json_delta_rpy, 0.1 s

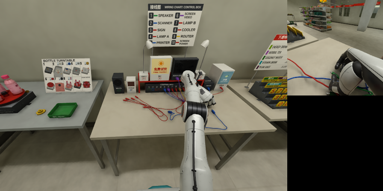R 717 -414 12, 22 -47 -86, -91 -42 0, 10, tips 24 44 155, 25 90 156, 9 62 105, -14 57 94, -30 55 85. Base. Head -3 37. Camera 30 151 622, 80 -4 -60, -5 -100 0

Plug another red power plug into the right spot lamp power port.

{"arm": {"position": {"x": -0.7, "y": -0.3, "z": -2.6}}}
